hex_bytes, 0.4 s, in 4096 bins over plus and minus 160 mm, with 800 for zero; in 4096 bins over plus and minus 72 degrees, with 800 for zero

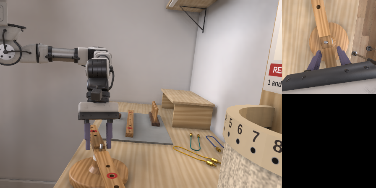R -99 251 571, 12 94 -33, -94 0 -35, 48. Base. Camera 331, 1 16 99, 100 -9 0

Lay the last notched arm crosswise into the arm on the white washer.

7B177E6A18138007CA907800800800
